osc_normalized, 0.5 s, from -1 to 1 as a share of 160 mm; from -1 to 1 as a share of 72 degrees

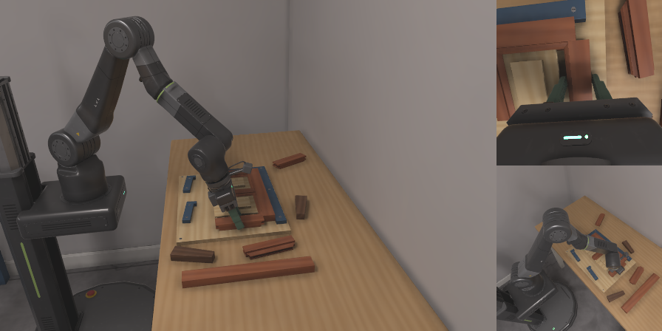R 552 -299 30, 34 0 -94, 0 -100 0, 49. Base. Camera 465 -1267 655, 11 90 -43, 99 -14 -3

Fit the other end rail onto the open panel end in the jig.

[0.003, 0.075, 0.067, 0.000, 0.000, 0.000, 0.10, 0.000, 0.000, 0.000]
